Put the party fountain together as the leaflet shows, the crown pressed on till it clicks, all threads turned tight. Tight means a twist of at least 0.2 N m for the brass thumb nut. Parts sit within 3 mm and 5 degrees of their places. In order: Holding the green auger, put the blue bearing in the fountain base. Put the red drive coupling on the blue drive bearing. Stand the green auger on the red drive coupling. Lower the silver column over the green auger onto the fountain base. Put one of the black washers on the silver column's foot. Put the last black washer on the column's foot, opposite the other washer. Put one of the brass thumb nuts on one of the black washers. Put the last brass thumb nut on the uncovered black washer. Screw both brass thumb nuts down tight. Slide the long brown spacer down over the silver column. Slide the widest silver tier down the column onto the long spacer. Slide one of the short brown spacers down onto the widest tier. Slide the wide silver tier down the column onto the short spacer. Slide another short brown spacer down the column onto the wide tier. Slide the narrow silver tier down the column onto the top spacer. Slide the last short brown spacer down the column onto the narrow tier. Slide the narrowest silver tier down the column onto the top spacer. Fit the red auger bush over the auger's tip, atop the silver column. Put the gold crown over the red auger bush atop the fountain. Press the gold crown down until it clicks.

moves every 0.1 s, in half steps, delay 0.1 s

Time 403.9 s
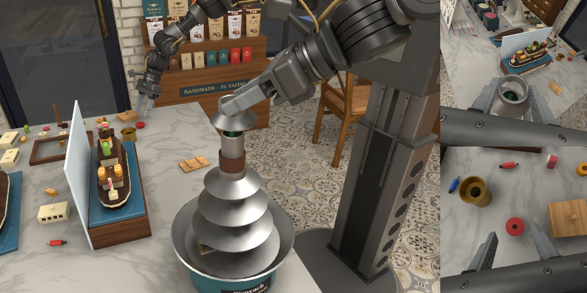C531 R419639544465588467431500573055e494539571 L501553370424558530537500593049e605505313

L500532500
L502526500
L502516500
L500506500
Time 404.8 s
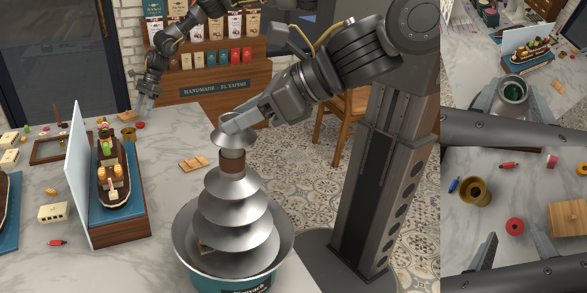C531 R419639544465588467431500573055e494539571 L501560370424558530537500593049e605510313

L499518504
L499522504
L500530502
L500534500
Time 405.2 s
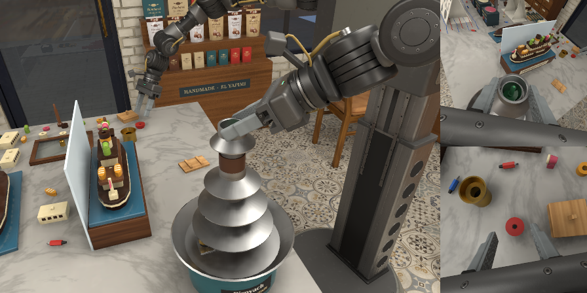C531 R419639544465588467431500573055e494539571 L501564371424558530537500593049e604512313

L501536498
L500530500e498514499
L500524500
L500516500
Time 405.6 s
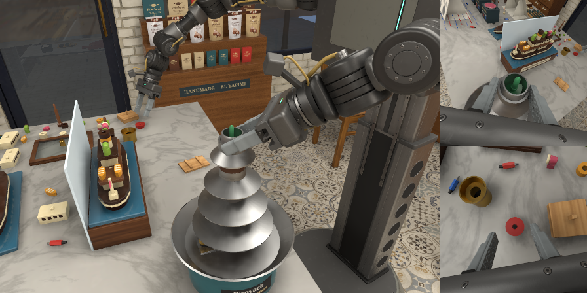C531 R419639544465588467431500573055e494539571 L501570371424557530537500593049e603516312

L502510500
hold
hold
R495512495 L500502500500500498519
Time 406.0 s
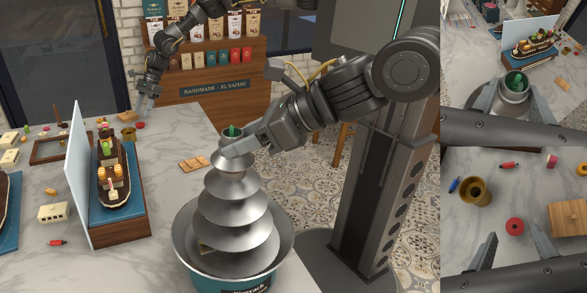C531 R419639544465588467431500573055e494539571 L501572371424557530537501593049e603517312

R489526490
R486540487
R486544487 L504498499
R489540488 L523486492
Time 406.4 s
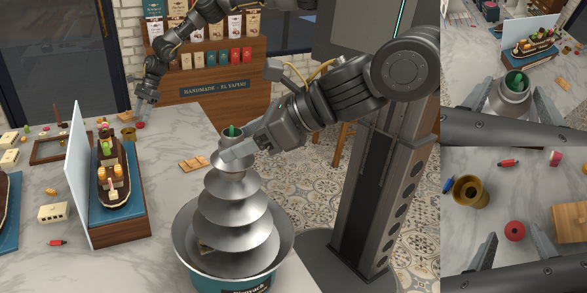C531 R417645542465588467431500573055e492543567 L501572371424558530537501593068e602517312

R492530494 L541474484
R497514497 L552468479
R502504500 L551470481
L532482488
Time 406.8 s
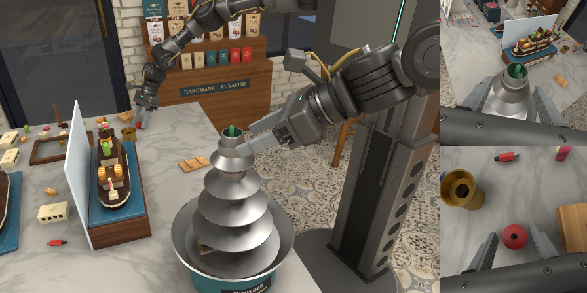C531 R415650540465588467431500573055e490549562 L509567368424558530537501593068e610515310

hold
hold
R498502500500500500479
hold
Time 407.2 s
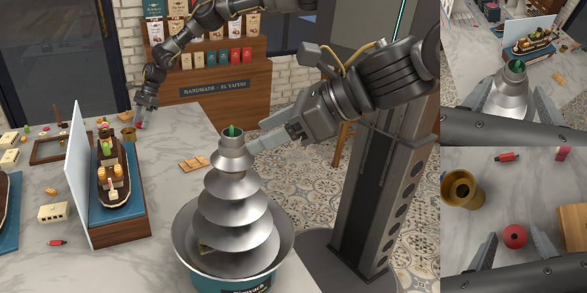C531 R415650541465588467431500573055e490548562 L511566367424558530537501593068e614514310

hold
hold
hold
hold
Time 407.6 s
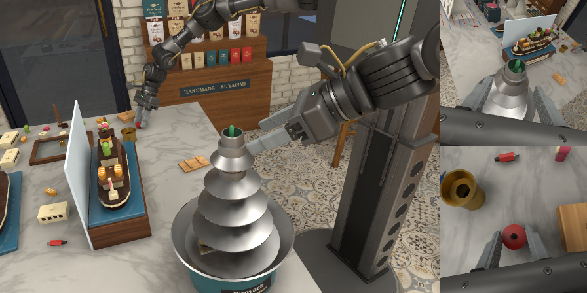C531 R415650541465588467431500573038e490549562 L512566367424558530537501593068e614514310

hold
R500484500 L507498488
R501464498 L515496470
R510444483500498500500 L525492444
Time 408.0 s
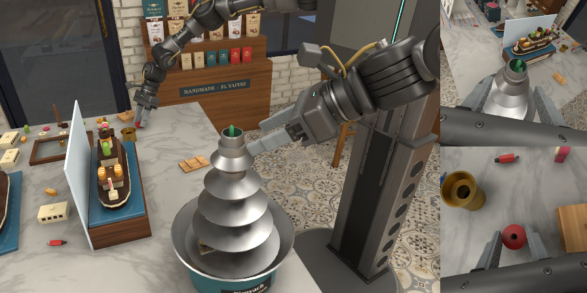C531 R415648541465588467431500573038e490548563 L512566365424558530537501593068e615515309

R520436464 L533492426
R534434436500494500500 L541490408e581502495
R545438413500492498500e507448521 L545488398
R550442401500490498500 L542488403
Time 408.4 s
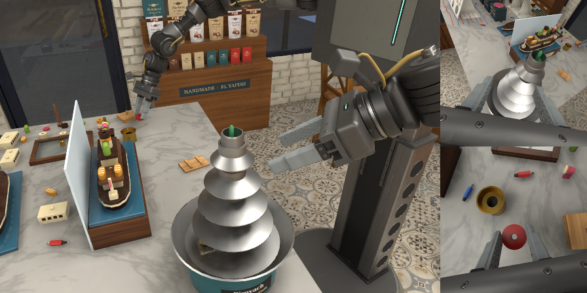C531 R420636531466588466429500571038e492538569 L519564350424558530537501593068e628516308

R549440399500490498500 L537490415
R551442399500490500500 L526496438
R549442399500492500500 L515496461
R550444401500492498500 L506498484500500500500
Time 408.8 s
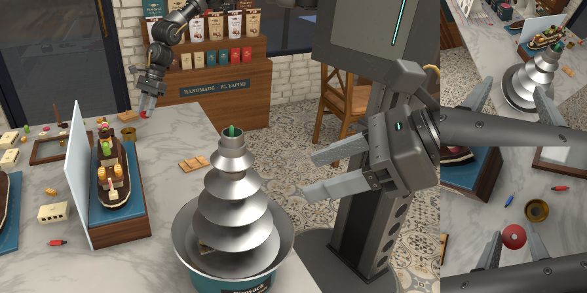C531 R430624511468588464425499566038e493530571 L526562334424558530537501593068e641517308

R549442399500490498500 L503498495
R550442401500490500500e479468466 Le502502500
R549440399500492500500
R551442399500492500500 L500500500
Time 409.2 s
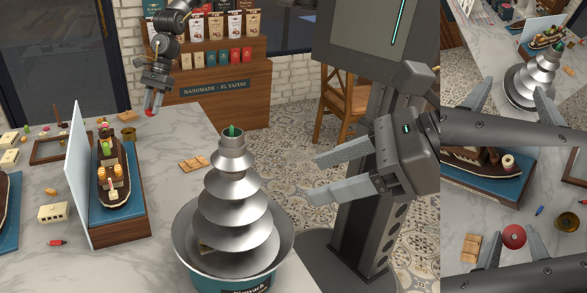C531 R440612491470588462421500561038e490525566 L526562333424558530537501593068e642517308

R551442399500492498500
R549442399500490498500
R549442399500490498500e472462427
R551444399500492500500e475454422 L500500500
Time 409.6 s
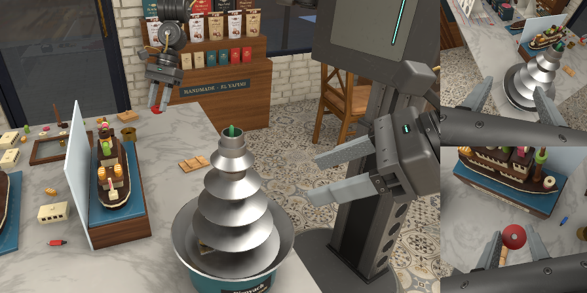C531 R451600470473588460417500556038e484519556 L526562333424558530537501593068e642517308

R552442401500492500500
R552442401500492500500
R550442401500490500500
R549442399500490500500
